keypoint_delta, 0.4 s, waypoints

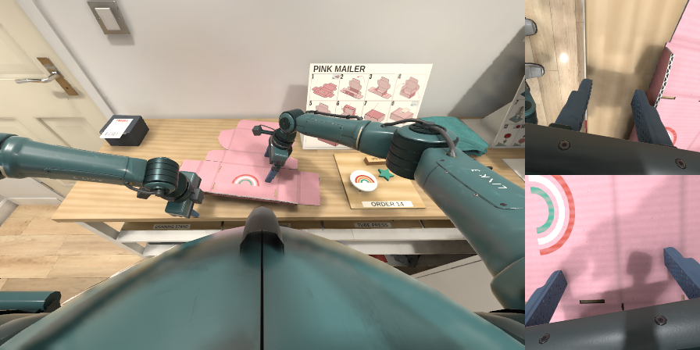R 21 536 449, -31 95 0, -2 0 100, 110. L -197 514 278, 4 98 21, 14 -21 97, 46. Base. Head 0 53. Camera 1373, 0 79 61, 100 0 0

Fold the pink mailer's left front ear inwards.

R499512499502501501501499501 L491491549499501499499501499 E500500
